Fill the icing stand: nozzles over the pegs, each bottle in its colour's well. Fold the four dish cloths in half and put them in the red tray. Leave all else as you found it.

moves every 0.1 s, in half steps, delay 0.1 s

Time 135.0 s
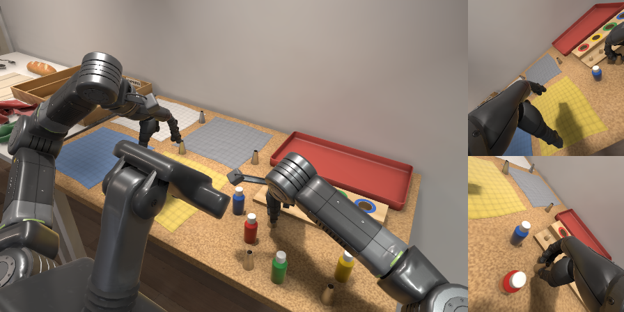C534 R525641387500600500513500599009t516535624i524559625m507559626r490540564l479539558e575614307 L457607404500600500446500416096t515512623i523394624m506394625r490460566l479461559e385605408

Ri499496499r500500497l501500498
Rr500500497l501501498
hold
R500492498r500500497l500500498
R500484498
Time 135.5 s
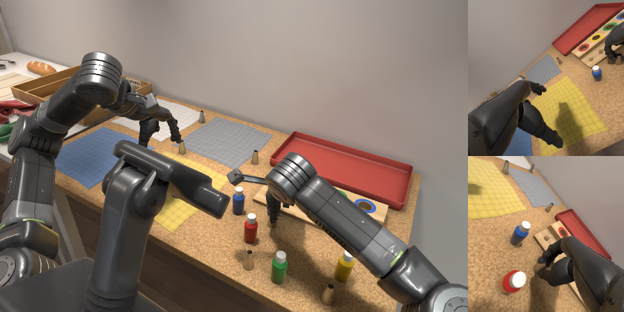C534 R525641387500600500513500599009t515534625i523559625m507559626r491540560l479540555e575614307 L457607404500600500446500416096t515512623i523394624m506394625r490460566l479461559e385605408

R500472498r499501498l500500498
R500464498
R504458499500502500500
R512452500500506500500r500501499l500501499
R528452501500508500500
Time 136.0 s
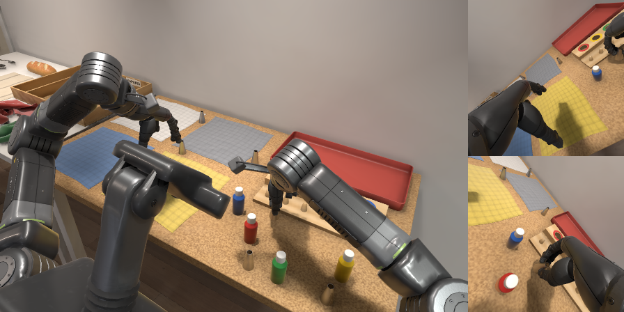C534 R526633387500600500515500599009t515534625i523559625m507559626r490541557l479540552e574611308 L457607404500600500446500416096t515512623i523394624m506394625r490460566l479461559e385605408

R546460504500510500500
R560474506500512500500r500501499l500501499
R566486507500514500500e507498485
R570492507500514500500e509502481
R568494505500514500500e509504481
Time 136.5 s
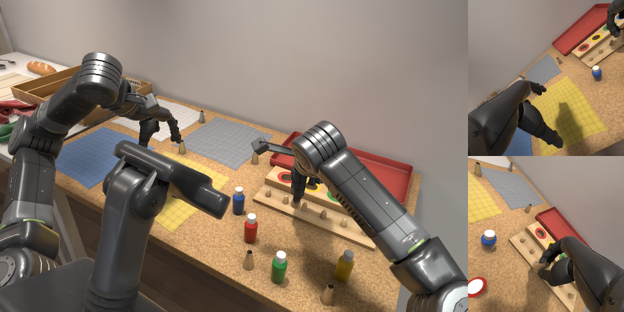C534 R539626389500600500525500597009t515534625i523559625m507559626r490542556l478542551e574608305 L457607404500600500446500416096t515512623i523394624m506394625r490460566l479461559e385606408

R564494505502512498500
R558498506502512498500
R548508506500510500500
R534516504500506500500
R522520502
